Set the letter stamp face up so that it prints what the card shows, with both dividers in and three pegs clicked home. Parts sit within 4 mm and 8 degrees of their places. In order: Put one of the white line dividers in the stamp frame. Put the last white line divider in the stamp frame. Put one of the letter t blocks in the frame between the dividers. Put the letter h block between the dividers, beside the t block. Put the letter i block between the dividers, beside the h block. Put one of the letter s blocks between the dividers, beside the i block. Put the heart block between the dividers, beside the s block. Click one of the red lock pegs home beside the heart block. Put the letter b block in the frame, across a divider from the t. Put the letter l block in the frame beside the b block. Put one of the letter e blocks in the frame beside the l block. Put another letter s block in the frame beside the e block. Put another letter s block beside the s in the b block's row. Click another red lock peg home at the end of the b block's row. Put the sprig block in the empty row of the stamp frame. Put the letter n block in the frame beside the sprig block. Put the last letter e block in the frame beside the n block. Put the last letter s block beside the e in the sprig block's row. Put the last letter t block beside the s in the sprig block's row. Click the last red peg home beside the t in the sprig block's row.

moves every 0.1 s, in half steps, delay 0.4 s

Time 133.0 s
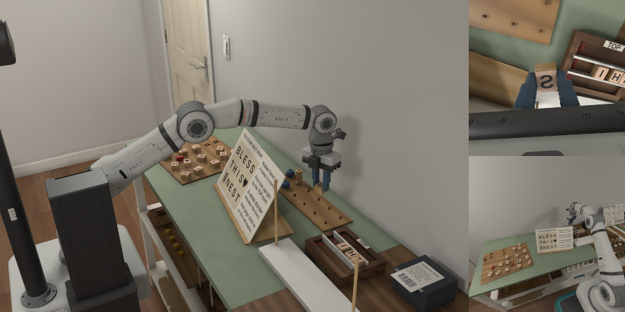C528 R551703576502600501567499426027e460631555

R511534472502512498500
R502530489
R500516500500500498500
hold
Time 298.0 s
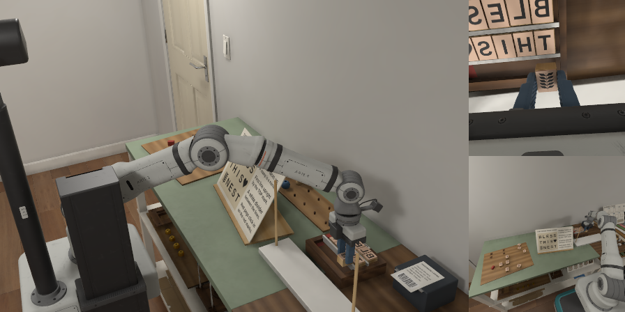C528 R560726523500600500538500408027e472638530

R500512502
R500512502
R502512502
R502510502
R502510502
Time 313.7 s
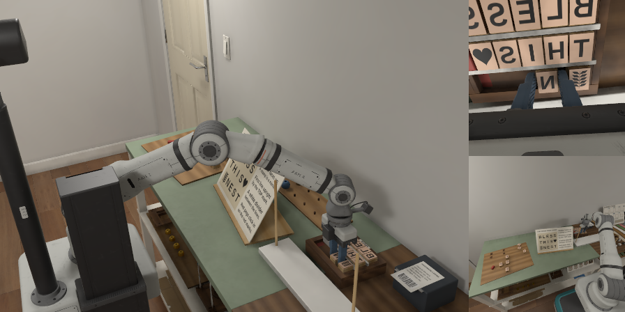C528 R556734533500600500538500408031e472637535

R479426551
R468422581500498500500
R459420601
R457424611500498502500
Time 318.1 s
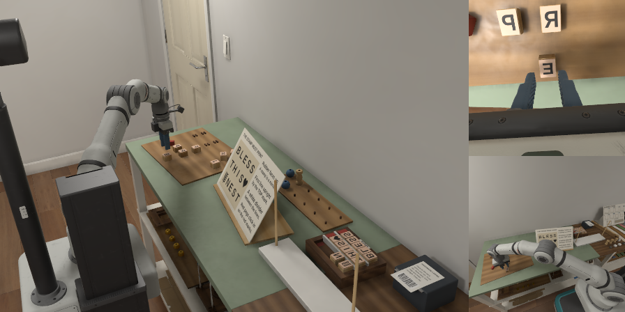C528 R407728716500600500553500415031e395640629

R500514498
R500528498500502500500
R500536498
R500536498
R500532498
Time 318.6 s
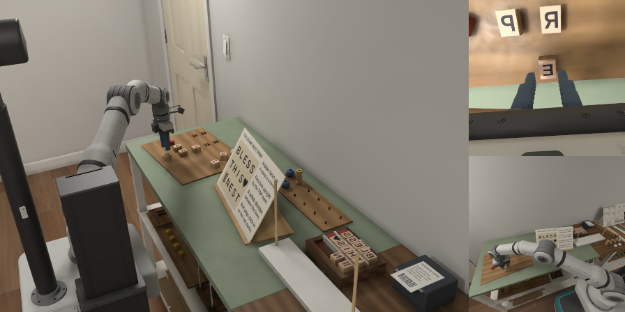C528 R407729716500600500553500415031e395640629

R500526498
R500514500
hold
hold
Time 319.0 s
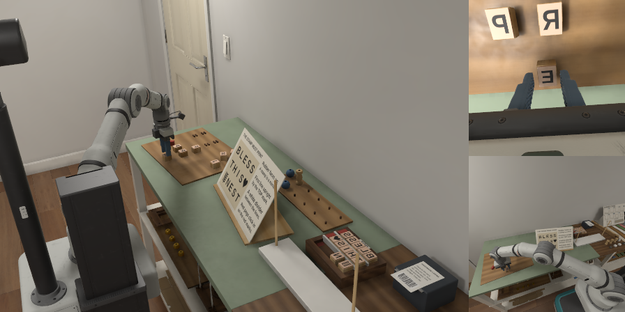C528 R407736716500600500552500415036e395642630

hold
R500500500500500500464
hold
hold
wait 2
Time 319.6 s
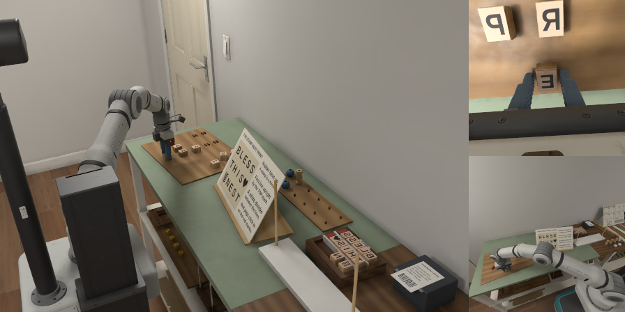C528 R407739716500600500552500415036e395644631

hold
R500492500
R500480500
R500464500
R500450498
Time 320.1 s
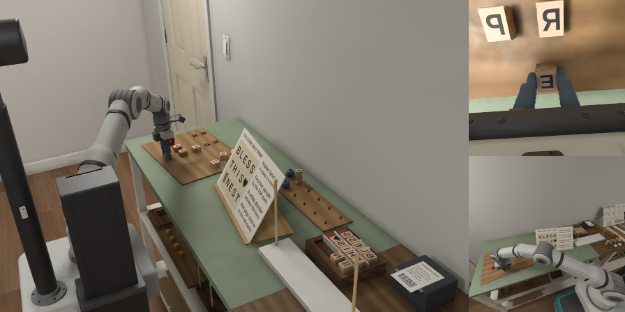C528 R407739716500600500552500415027e395644631

R510438490
R528430473
R554428450
R576430425500502500500
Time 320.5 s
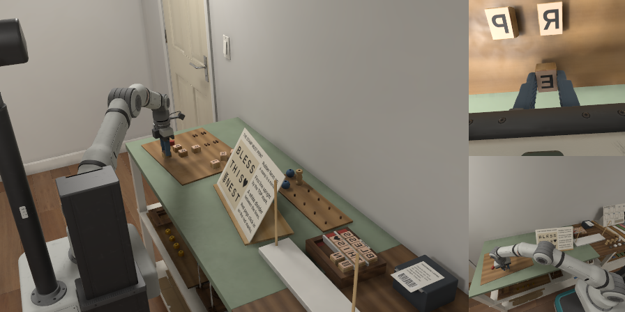C528 R407734716500600500552500415027e395642630

R592440410
R597450407498502500500
R597458407498502500500
R597456409498504500500
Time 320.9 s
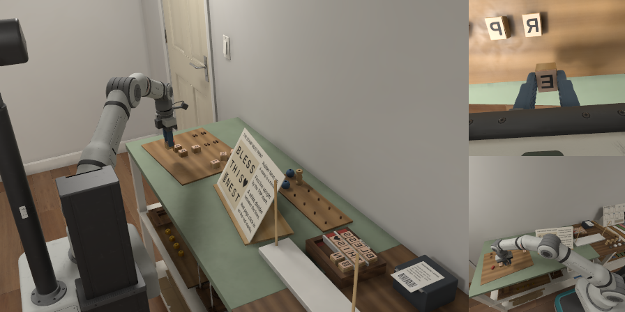C528 R414720709500600500552500415027e397632625

R599448409
R601442409500502498500
R599440409500502498500
R597436409
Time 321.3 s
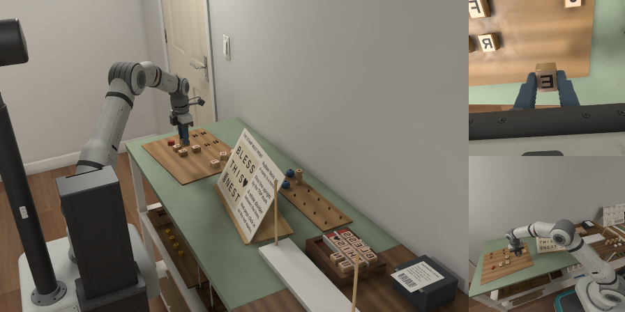C528 R433710691499600500550501414027e405616612

R597434409498504500500
R597434409
R597436407
R597438407498502498500
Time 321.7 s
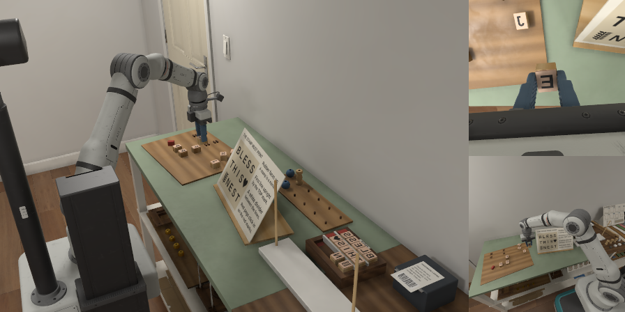C528 R453699672500600501549501413027e412605598

R597444409
R597448409500504500500
R600454411500504500500
R601460409
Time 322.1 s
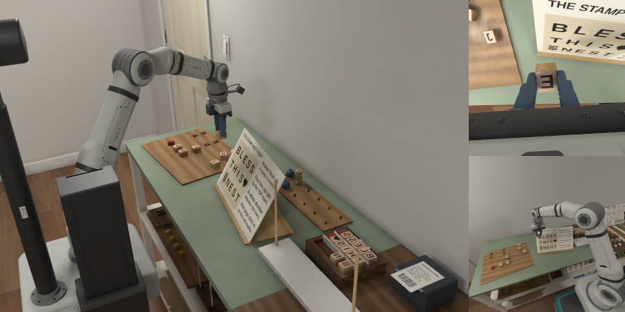C528 R473686654499600501548501412027e417599585

R602470411498502498500
R600482411
R597494409498502500500
R595504408500502500500
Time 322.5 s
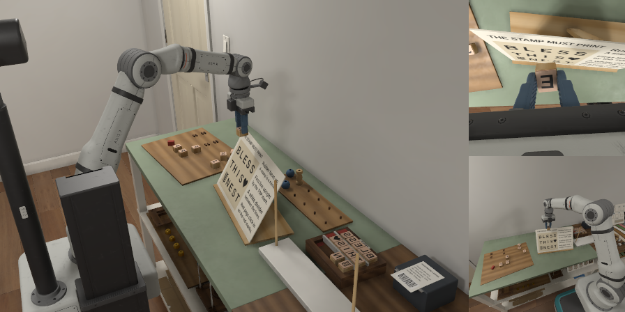C528 R493675635500600501545501411027e423597576

R591518406500504500500
R585532406
R576548405
R570560402500502498500
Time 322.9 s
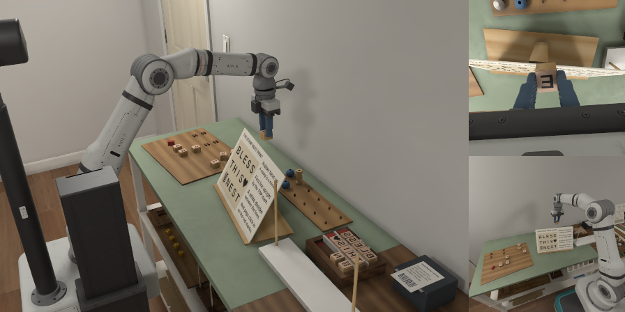C528 R513672617499600500544500410027e433600570

R561568398500504498500
R552576395
R546580394
R542582395498502500500
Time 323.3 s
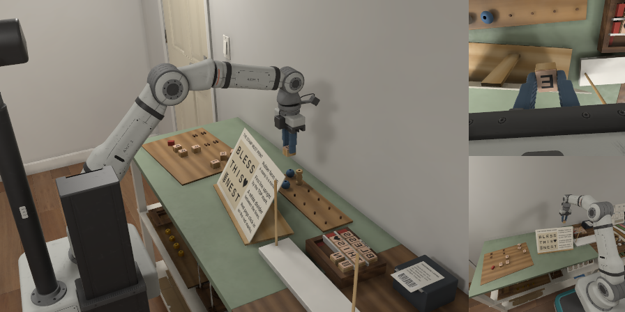C528 R529680598499600500543501410027e444606564

R540580393
R537580392500504498500
R535578390
R533578390
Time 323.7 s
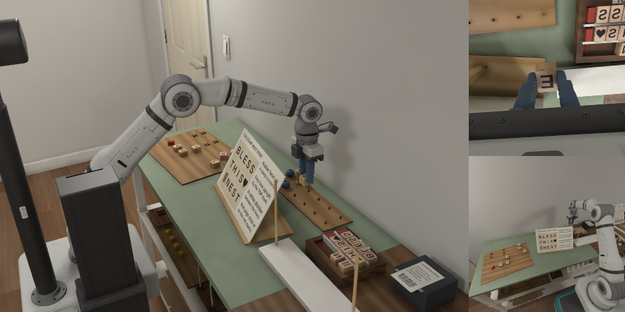C528 R540695577499600501541501409027e452611556

R532574405498502500500
R526564428
R515548457
R505536481
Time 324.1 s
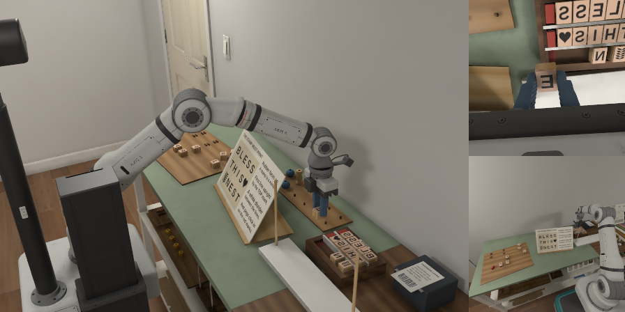C528 R547711555500600501539501408027e460619547

R501524496
hold
hold
hold
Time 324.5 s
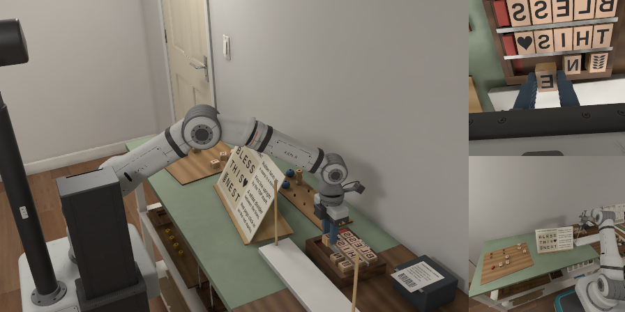C528 R552724541500600500539500408027e467627540

hold
R500502500
R500504500
R498510500
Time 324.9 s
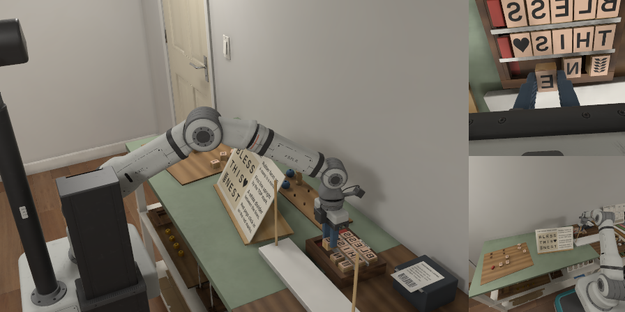C528 R552726541500600500539500408027e467629539

R498512502502500500500
R500512502
R500510502
R502510502
R502510502
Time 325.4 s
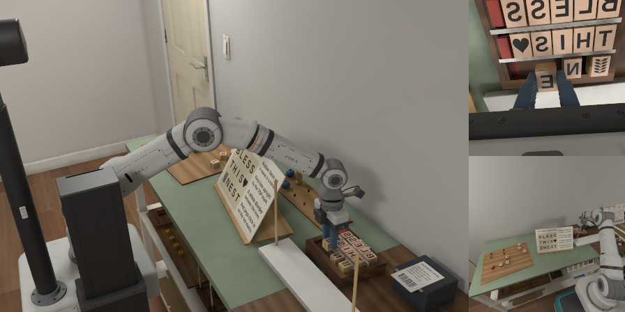C528 R552727541500600500539500408027e468629539

R502512502
R502512500
R500512500
R501508496
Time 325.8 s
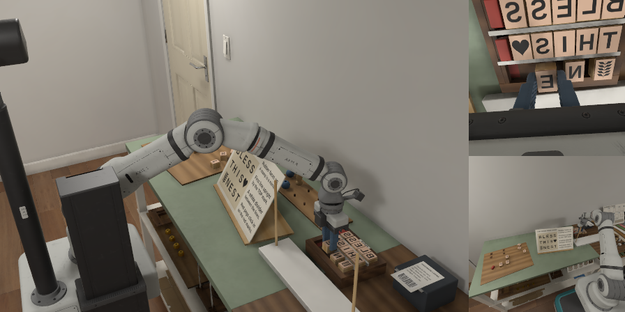C528 R552729542500600501539501408027e468630539

R503508493
R504506491
R503508491
R503506491
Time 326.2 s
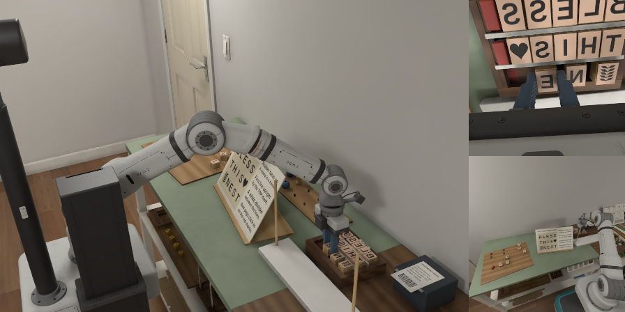C528 R552732542500600501539501408027e469632539

R503504491
hold
hold
R500500498
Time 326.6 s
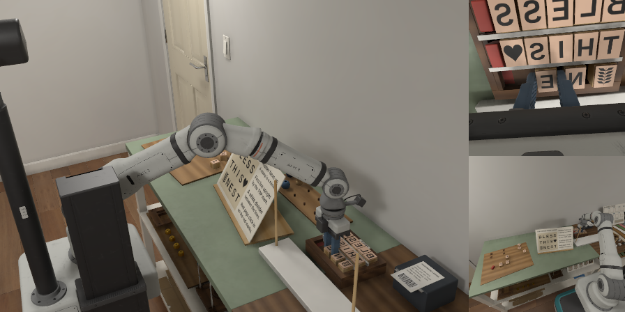C528 R553733540500600501539501408027e470633539

hold
hold
hold
R500500500500502500510
R500500500500502500504
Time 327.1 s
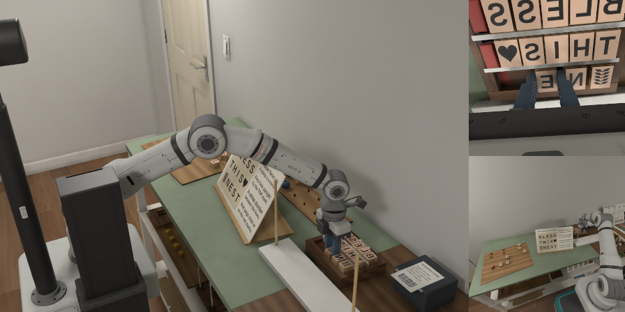C528 R554734539500600501539501408027e470634538

hold
hold
R500500500
hold
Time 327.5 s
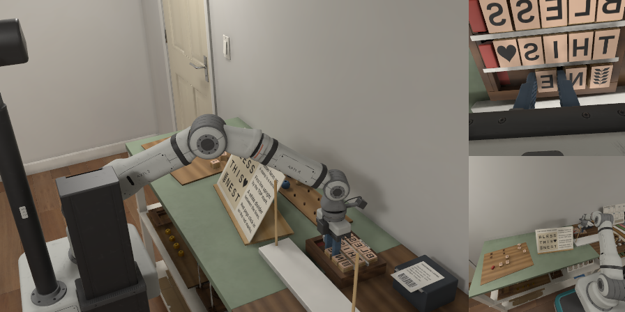C528 R554734539500600501538501407028e470634538

R500496502
R500478500
R500456502500498500500
R500444522500494500500
R499444549500490500500
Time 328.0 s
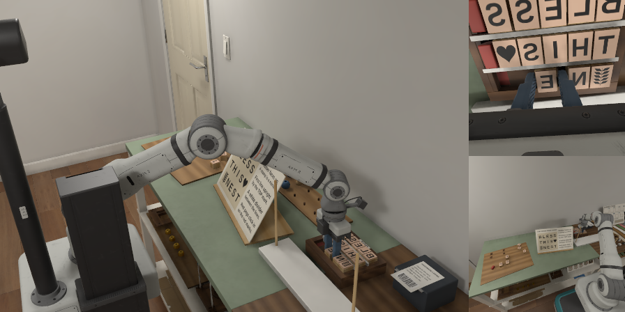C528 R554734539500600501538501407031e470634538

R497452586500484500500
R494460611500478500500
R490470626500474500500
R488478628500474500500
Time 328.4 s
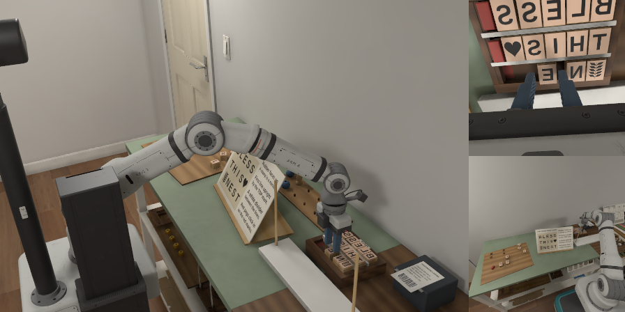C528 R553727540500600501539501408031e469631539

R487484628500474500500
R485486629500474500500
R480486628500474500500
R476484628500474500500
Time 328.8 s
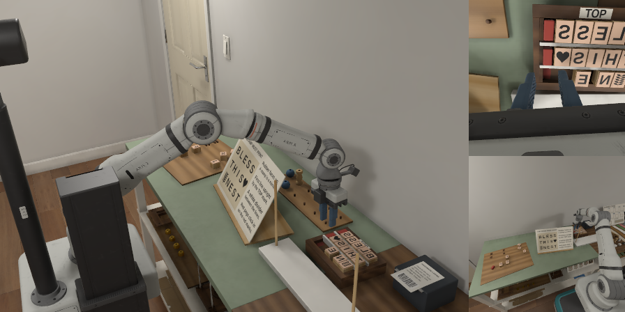C528 R552718560500600501552500415031e466627549

R472482627500474500500
R470484627500474500500
R468488628500474500500
R468490626502474500500
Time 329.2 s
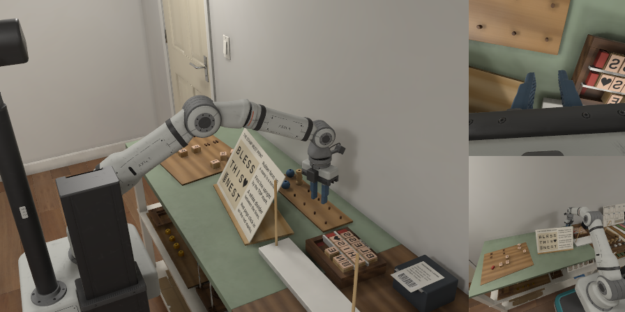C528 R549715586500600500567500425031e464629562

R472492603502478500500
R479496573500484500500
R489498539500492500500
hold
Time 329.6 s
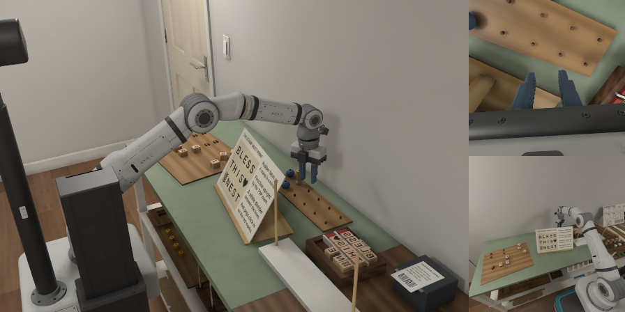C528 R543712612500600500579500439031e461632574

hold
hold
hold
B503500500
